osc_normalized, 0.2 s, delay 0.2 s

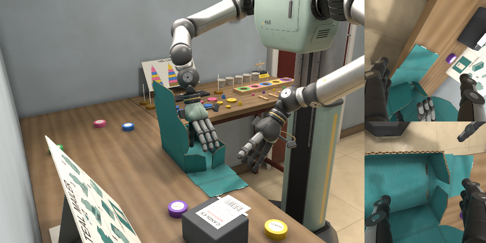R 538 85 80, 1 32 -95, 3 95 32, 126, tips 0 -76 145, 23 74 147, 0 74 147, -23 74 147. L 472 252 80, 70 -2 -71, 63 47 61, 126, tips 0 76 145, 23 -74 147, 0 -74 147, -23 -74 147. Base. Camera 1042 947 566, -42 -83 -37, -88 47 -5

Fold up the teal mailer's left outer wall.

[-0.060, 0.046, 0.006, -0.001, 0.001, -0.007, -1.00, 0.000, 0.000, 0.000, 0.000, 0.000, 0.000, 0.000, 0.000, 0.000, 0.000, 0.000, 0.000, -0.037, 0.003, 0.001, 0.000, 0.000, 0.000, -1.00, 0.000, 0.000, 0.000, 0.000, 0.000, 0.000, 0.000, 0.000, 0.000, 0.000, 0.000, 0.000, 0.000, 0.000, 0.000]
